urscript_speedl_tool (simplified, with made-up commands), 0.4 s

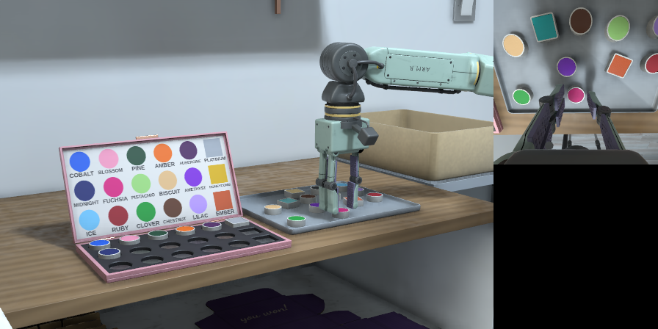R 166 311 1187, 0 100 0, 87 0 49, 39. Base. Camera 345, 0 20 98, 100 1 0

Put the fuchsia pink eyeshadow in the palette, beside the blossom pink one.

speedl(in_tool([0.000, -0.001, 0.007, 0.00, 0.00, 0.00]), a=5)
rq_move(197)
set_base([0.000, 0.000, 0.000])
